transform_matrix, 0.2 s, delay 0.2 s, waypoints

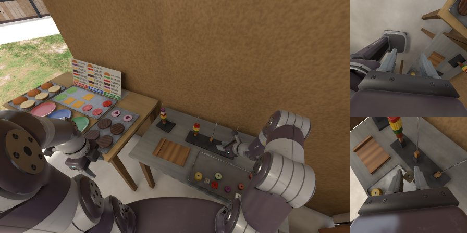R 473 -277 165, 58 38 -72, 55 -84 1, 32. L 245 310 382, 0 0 -100, 100 -9 0, 60. Base. Camera 21 0 908, 68 1 -73, 1 -100 0
right matrix: 0.598 0.548 0.585 0.473 0.399 -0.836 0.376 -0.277 0.695 0.008 -0.719 0.165; gripper: 0.032
left matrix: 0.092 0.996 -0.004 0.245 0.996 -0.092 0.000 0.310 0.000 -0.004 -1.000 0.382; gripper: 0.060
base: 0.000 0.000 0.000

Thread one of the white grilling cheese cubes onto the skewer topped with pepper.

right matrix: 0.613 0.503 0.609 0.523 0.367 -0.864 0.345 -0.226 0.700 0.012 -0.714 0.235; gripper: 0.027
left matrix: 0.096 0.995 -0.001 0.245 0.995 -0.096 -0.001 0.310 -0.001 -0.001 -1.000 0.382
